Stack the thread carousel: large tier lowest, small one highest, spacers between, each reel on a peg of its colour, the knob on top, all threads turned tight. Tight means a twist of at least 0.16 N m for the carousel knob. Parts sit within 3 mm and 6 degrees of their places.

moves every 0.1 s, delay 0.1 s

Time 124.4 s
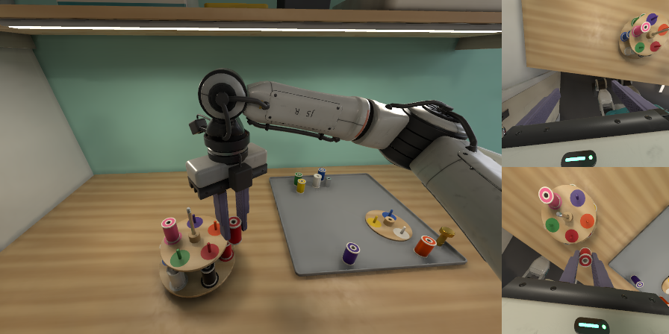C530 R489576321501600500581500558029e561524321 L412545278500600500594500533128e380500214 E480530

R492499500
hold
hold
hold
R495501500
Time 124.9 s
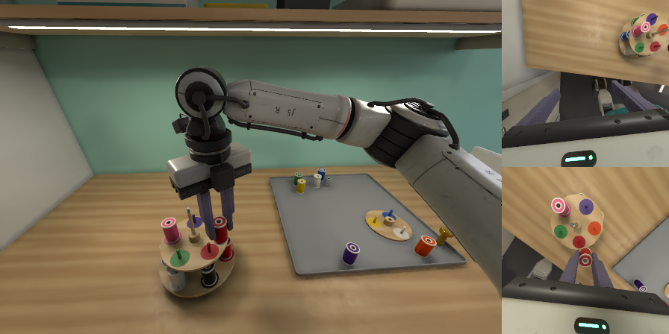C530 R486576320500600500581500559029e559524321 L412545278500600500594500533128e380500214 E480530

R489501500
R486502500
R486503500
R490504500
R495506500
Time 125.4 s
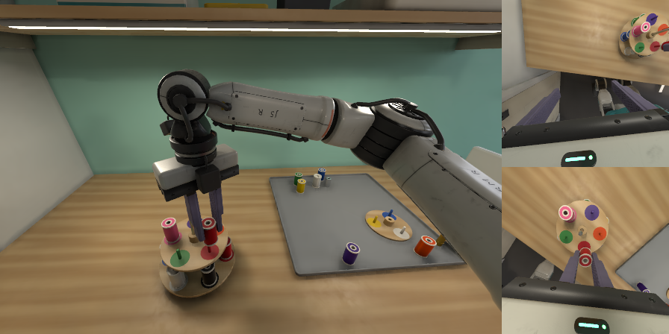C530 R479577320500600500581500559029e553524320 L412545278500600500594500533128e380500214 E480530

R498509500
R499511500
R500514500
R500516500
R500514501
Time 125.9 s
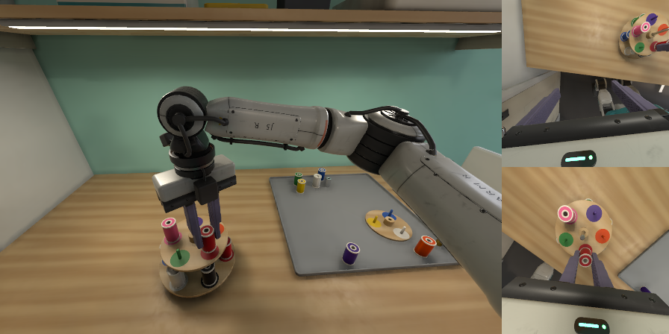C530 R479584320500600500581500559029e553528321 L412545278500600500594500533128e380500214 E480530

R500509500500500500513
R500505499
hold
hold
hold
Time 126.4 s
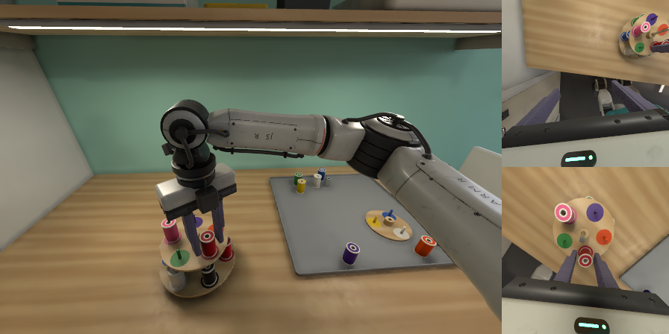C530 R478587320500600500581500559042e553529321 L412545278500600500594500533128e380500214 E480530

hold
R500493501
R501485501
R503474500
R508467502
R524477506
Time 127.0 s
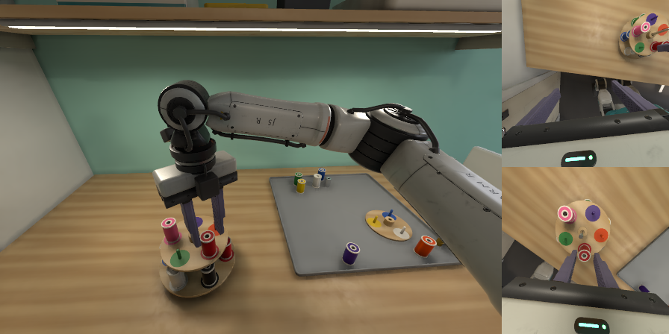C530 R480576321500600500581500559042e554524320 L412545278500600500594500533128e380500214 E480530

R540493509
R548505509501499501500
R549511507502499502500
R548514506503499502500e554509491
R547515506504499502500
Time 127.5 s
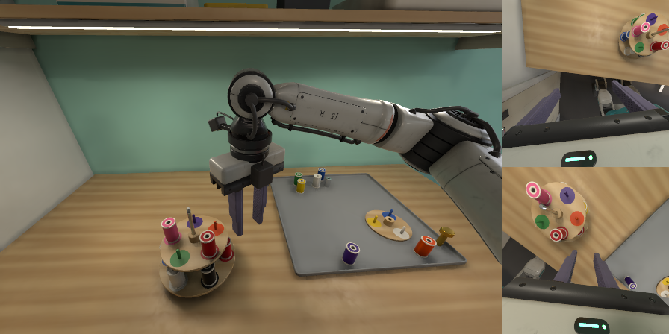C530 R505578325497600504580500560042e581528318 L412545278500600500594500533128e380500214 E480530

R547516505503499502500
R547516505503499502500
R547515505503498502500
R547515504503498502500
R547516504503499502500
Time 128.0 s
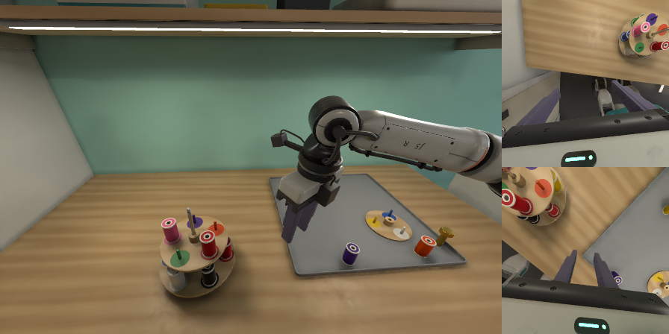C530 R532587328491599511578500563042e609536304 L412545278500600500594500533128e380500214 E480530

R547516505503499502500
R547515505503499502500
R547515505503499502500
R544514505503499502500
R538513503503499502500
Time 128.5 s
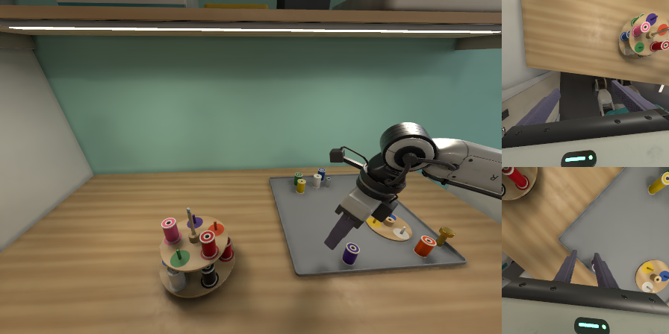C530 R558596330486598516577500564042e629540278 L412545278500600500594500533128e380500214 E480530

R528509502
R517505502501500501500
R508503501
hold
hold
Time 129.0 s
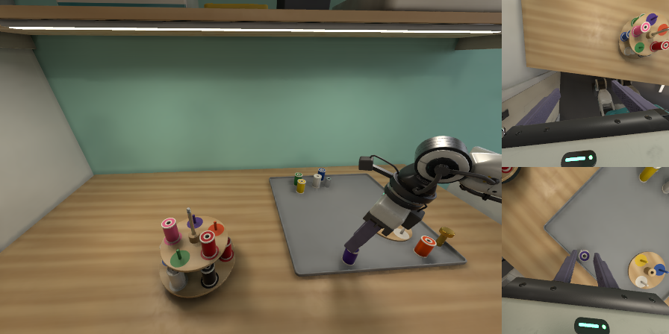C530 R566599331484597518576500565042e633540269 L412545278500600500594500533128e380500214 E480530

hold
R499505500
R498512500
R499519500
R500523500
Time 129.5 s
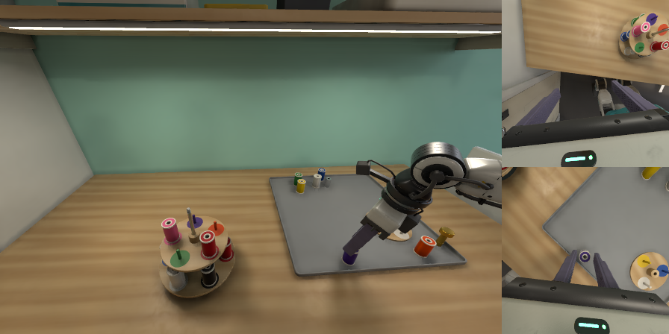C530 R566604331484597518576500565042e633540269 L412545278500600500594500533128e380500214 E480530

R500519500
R500511500
R500505499
R500501500
hold
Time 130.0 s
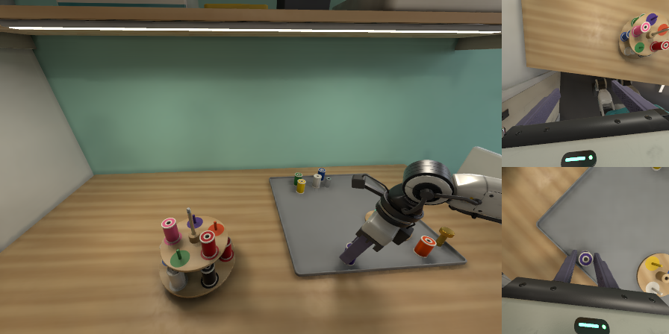C530 R566610330484597518576500565042e633540269 L412545278500600500594500533128e380500214 E480530

R500500500500500500481
R500500500
hold
hold
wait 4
R500494500
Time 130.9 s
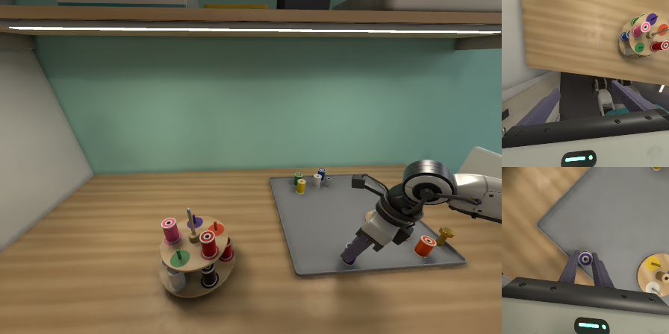C530 R566610331484597518576500565031e633540269 L412545278500600500594500533128e380500214 E480530

R498487501
R488480502
R475476504
R463478507500499500500
R455482509500498500500
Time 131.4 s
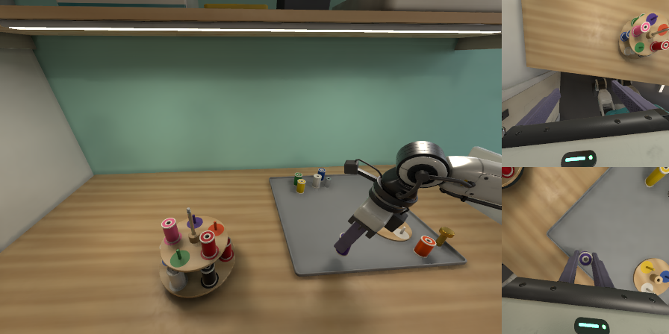C530 R556599333484597518576500565031e629541279 L412545278500600500594500533128e380500214 E480530

R452485510e471495547 Le500501500
R451485510
R451484509500499500500
R452486508
R452486509501499501500
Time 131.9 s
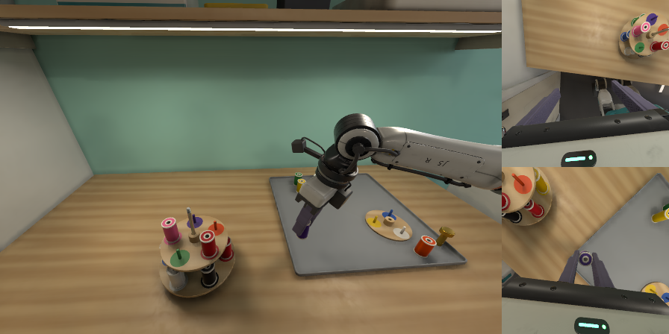C530 R529590338485597517575500566031e610537304 L412545278500600500594500533128e380500214 E480530

R452485509501499501500
R451484509e457488525
R451485509500499501500
R452485509501498501500
R452486508
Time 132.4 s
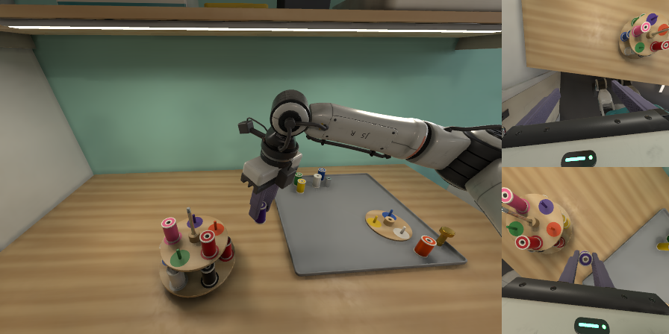C530 R502582343484597517573500568031e585532318 L412545278500600500594500533128e380500214 E480530

R451486506501499500500
R451488503
R454491499501499501500
R459493496
R471495495500499501500
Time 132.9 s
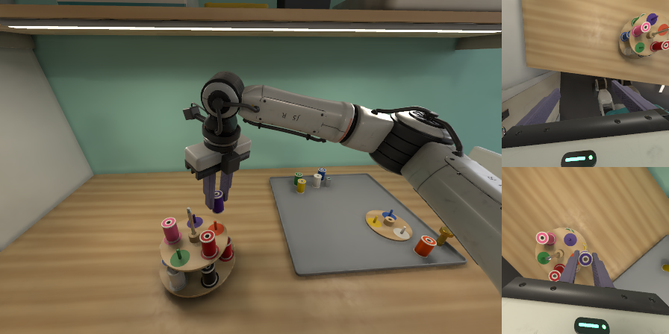C530 R476576344484597517572500569031e559527321 L412545278500600500594500533128e380500214 E480530

R483498495
R492500497
hold
hold
hold
hold
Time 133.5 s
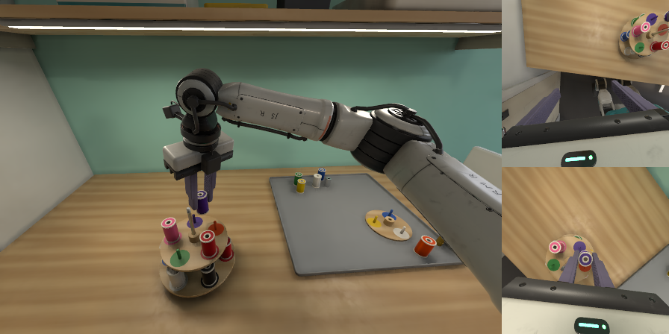C530 R471576343483597517572500570031e555527321 L412545278500600500594500533128e380500214 E480530

R495500500
R489501501
R486502501
R487503500
R491505500
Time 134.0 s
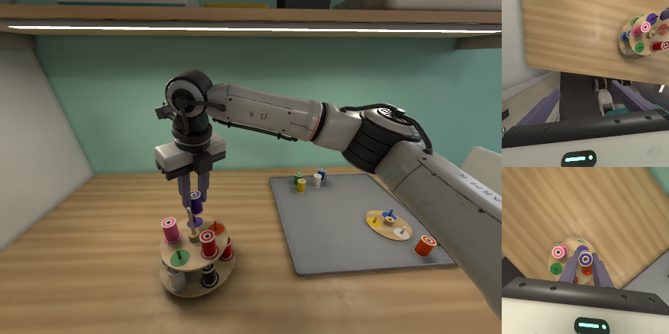C530 R466577343484597517572500570031e550527321 L412545278500600500594500533128e380500214 E480530

R495507501
R498508501
R499510500
R500514499
R500517500
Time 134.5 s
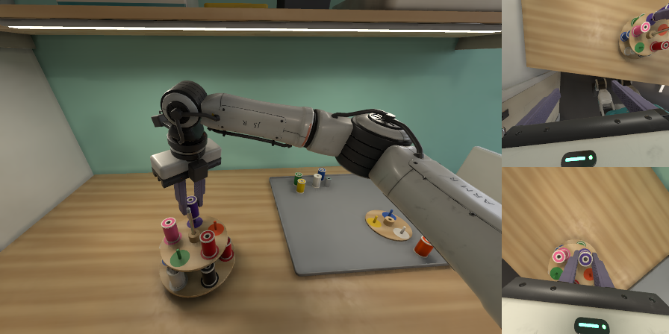C530 R464582343483597517572500570031e549529321 L412545278500600500594500533128e380500214 E480530

R500514501
R500509500500500500511
hold
R500501500
hold
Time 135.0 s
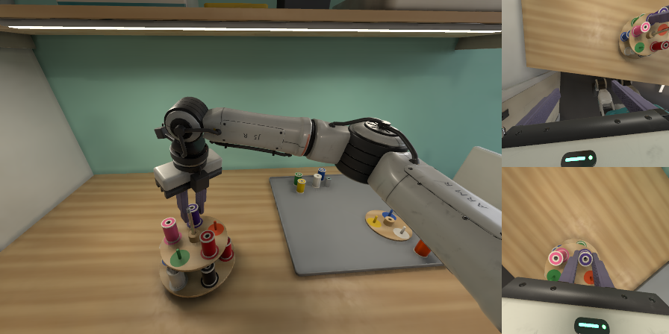C530 R464586343483597517572500570042e549531321 L412545278500600500594500533128e380500214 E480530

hold
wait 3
R500494500
R501486500
R503474501
R508467504
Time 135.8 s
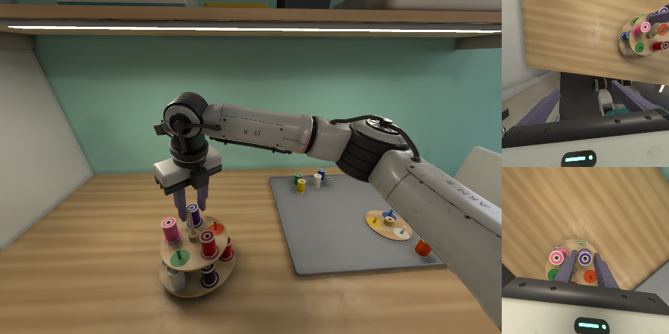C530 R465582343483597517572500570042e549528321 L412545278500600500594500533128e380500214 E480530

R522476512
R536491522
R540503529501503501500
R539509532502507502500
R538511533503508502500
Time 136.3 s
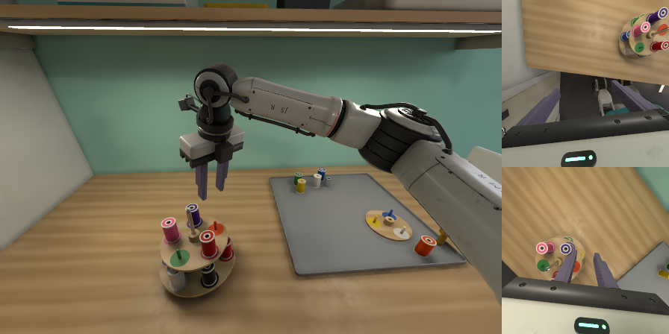C530 R480575354483597519574500567042e564528321 L412545278500600500594500533128e380500214 E480530

R537512534503508502500e530507498
R537512535503508502500e527506497
R536512535503508502500e525506496
R536512534503508502500
R537512535503508502500
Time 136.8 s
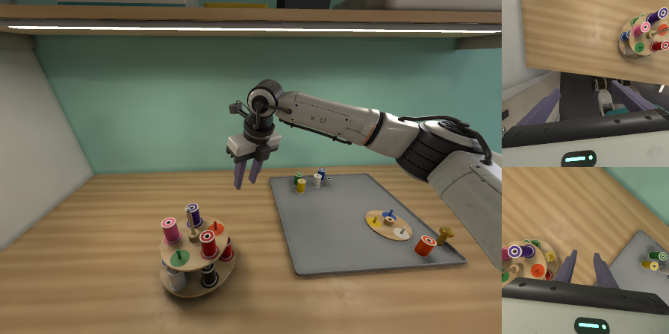C530 R501582373482595527584500555042e580532319 L412545278500600500594500533128e380500214 E480530

R537512535503508501500
R537512535503508501500
R536512534504508501500
R537512534504508501500
R537511535504508501500
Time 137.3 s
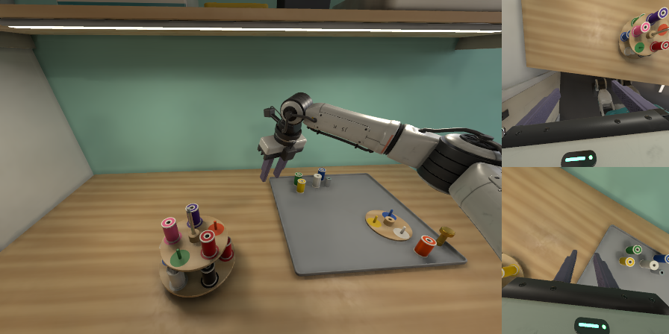C530 R522588392484592535591500542042e587537317 L412545278500600500594500533128e380500214 E480530

R537511535504508502500
R537511535504508502500
R536512534503508501500
R533511532503507500500
R529509529504506500500
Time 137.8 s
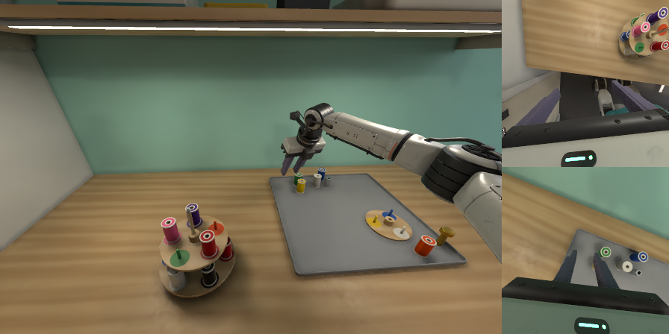C530 R543595411488590542596500527042e587541317 L412545278500600500594500533128e380500214 E480530

R522506521503505500500
R513503512502503500500
R505501506
hold
hold
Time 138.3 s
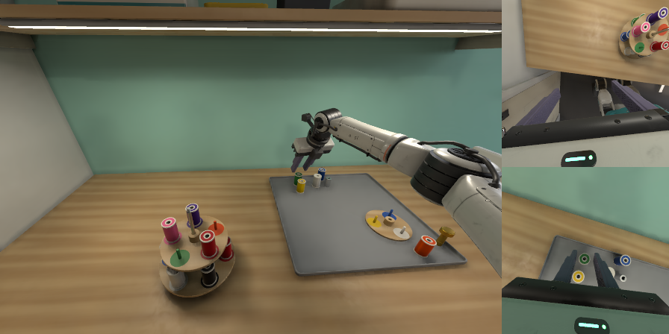C530 R552597419490588546598500522042e585542318 L412545278500600500594500533128e380500214 E480530

hold
R500506499
R500513499
R500521500
R499524501
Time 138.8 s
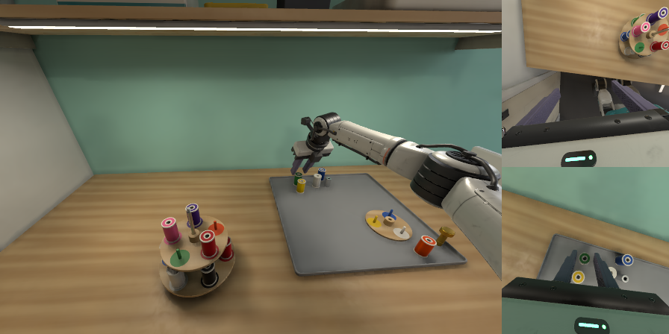C530 R552603419490588546598499521042e586544318 L412545278500600500594500533128e380500214 E480530

R499520500
R500512500
R501505500
hold
R500500500
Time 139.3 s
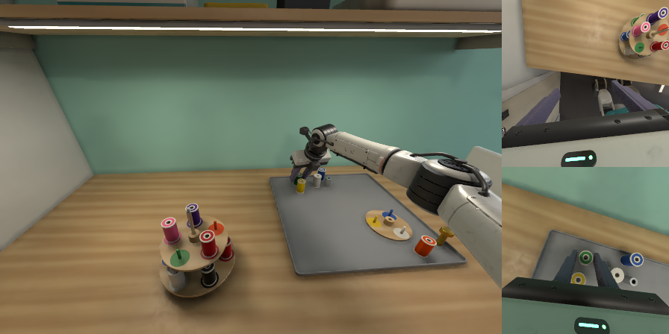C530 R552609419490588546598499522042e585547318 L412545278500600500594500533128e380500214 E480530

R500500500500500501482
hold
hold
hold
hold
hold
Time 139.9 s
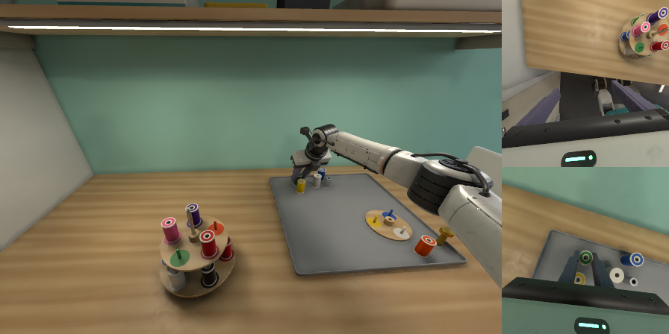C530 R552609419490588546598500522031e585547318 L412545278500600500594500533128e380500214 E480530

R500500500500500500492
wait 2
R500493500
R497485499
R485478494
R472476489500499499500
R461479485500498499500
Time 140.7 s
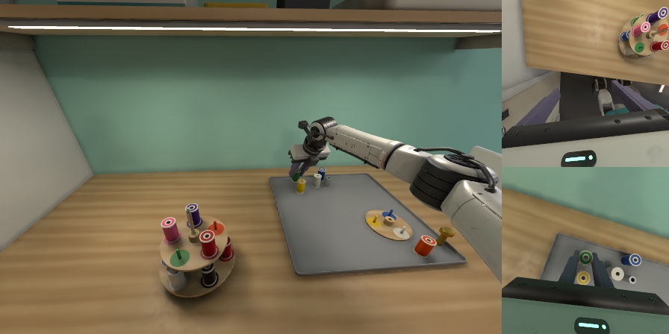C530 R545600416490588546598500522031e585543318 L412545278500600500594500533128e380500214 E480530

R453484482499498500500
R452485479499498500500e488490503
R454485476500498500500e490489503
R458484471500497501500e494491502
R461485466e496493501
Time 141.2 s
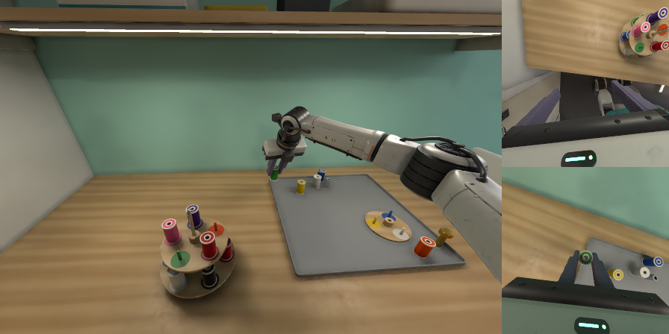C530 R520592404488588546597500526031e580539320 L412546278500600500594500533128e380500214 E480530

R466484462499498500500e498492500
R470483458500497500500e501489499
R475484455500497500500e504490498
R479485453499498500500
R480484452498498500500
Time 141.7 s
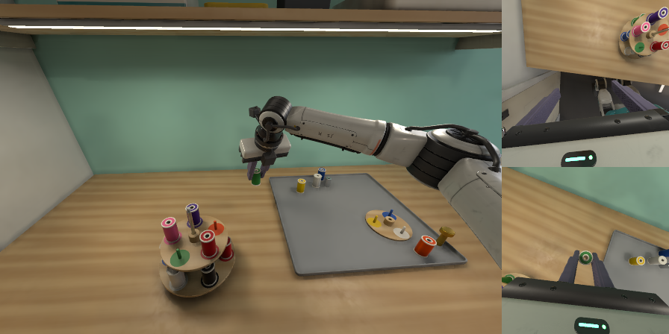C530 R504582380486588546595500530031e581533319 L412545278500600500594500533128e380500214 E480530

R480484452499497500500
R480484452
R480484452499498500500
R479484452499497500500
R479484452
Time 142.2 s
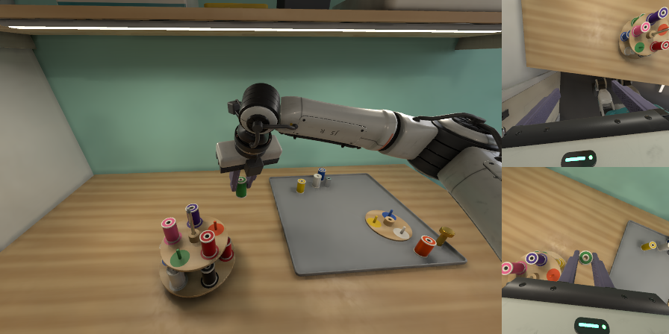C530 R492573354484588545594500534031e577528319 L412545278500600500594500533128e380500214 E480530

R480484452499498500500
R480484452499498500500
R480484452499498500500e475482499
R480485452499497499500e471480497
R478490452499497499500e468482496
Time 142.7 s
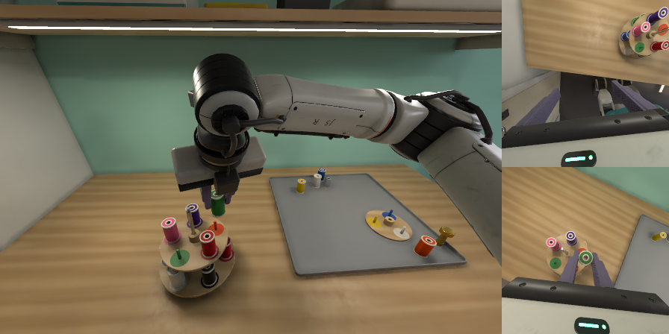C530 R481564327482588544592500538031e563519319 L412545278500600500594500533128e380500214 E480530

R476499456499497500500e466489496
R477516470
R481529485
R488528496
R495519502
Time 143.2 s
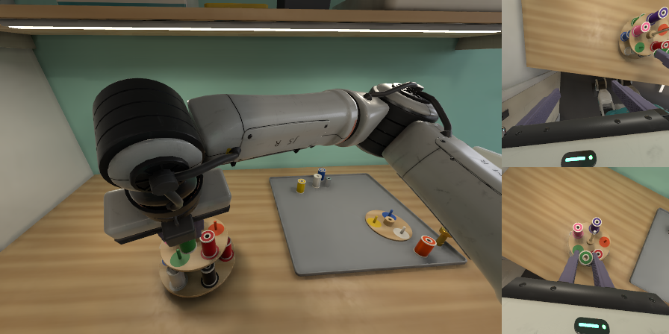C530 R470573313482588543591500540031e549519319 L412545278500600500594500533128e380500214 E480530

R499509503
hold
R500500500
hold
R499500500
R495500503
R490501506
